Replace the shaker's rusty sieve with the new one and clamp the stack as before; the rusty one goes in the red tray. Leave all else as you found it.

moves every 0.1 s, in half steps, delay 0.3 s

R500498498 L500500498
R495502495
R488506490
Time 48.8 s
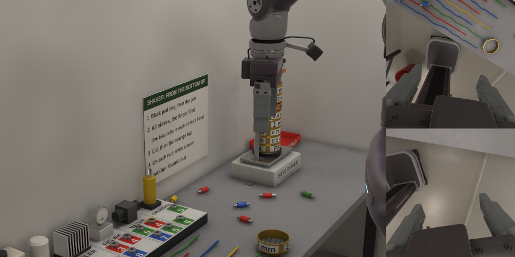C519 R635613649500600500525500597094e623511598 L536600544500600499524501597094e572508497

R472514480500502500500
R457526471
R443536461500504500500
R429542453
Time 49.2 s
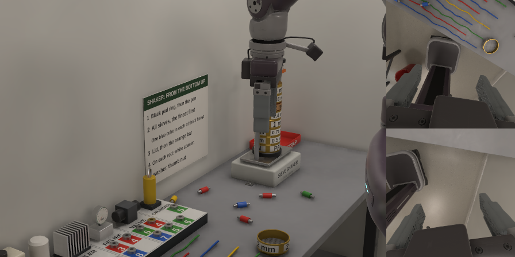C519 R631616647500600500526500597094e621510597 L536600544500600499524501597094e572508497

R423546450500504502500
R422550448500504502500
R422550448500504502500
R422548448500504502500 L502498498
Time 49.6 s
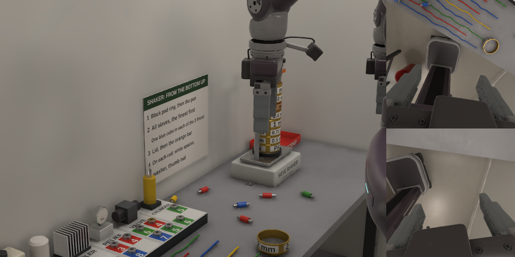C519 R618624639500600500528500596094e616511597 L536600544500600499524501597094e572508497

R422548448500504502500
R422548446500504502500
R420548446500504502500
R420548448500504502500
